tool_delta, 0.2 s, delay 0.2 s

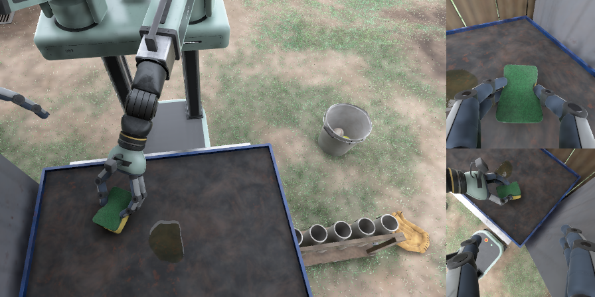R -403 487 310, 31 90 -29, -60 -5 -79, 126, tips 0 -75 146, 12 74 147, -12 74 147. L -228 662 232, -28 65 -71, -93 0 37, 44, tips 0 30 146, 12 -30 147, -12 -33 147. Camera 706, 3 86 51, 100 -4 0

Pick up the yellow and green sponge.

R500500500 L519409503505501496485t500496499i500502500m500503499
